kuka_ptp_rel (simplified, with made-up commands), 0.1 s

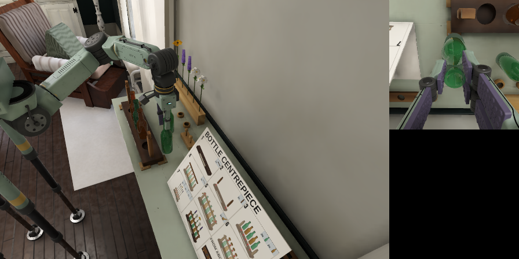R joints -33 111 75 98 -114 -100 -71, 673 -171 218, 0 -1 -100, -1 100 -1, 21. Torso joints 605. Base. Camera 489 -748 781, 34 63 -70, 91 -41 6

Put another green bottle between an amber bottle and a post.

PTP_REL {A1 -2.87, A2 -0.34, A3 -1.02, A4 1.74, A5 -0.27, A6 -0.31, A7 0.90}
GRIP(11.1)
